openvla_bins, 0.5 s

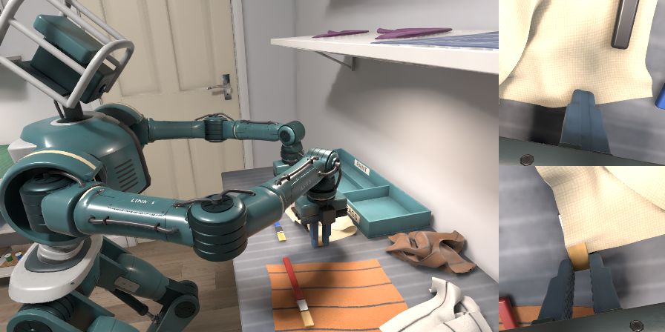R 172 182 775, 8 91 40, 97 -17 18, 17. L 138 96 997, 8 92 39, -99 13 -10, 0. Base. Camera 498, -7 -92 -39

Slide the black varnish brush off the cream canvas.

133 134 111 128 128 128 23 128 128 128 128 128 128 1 128 128 128
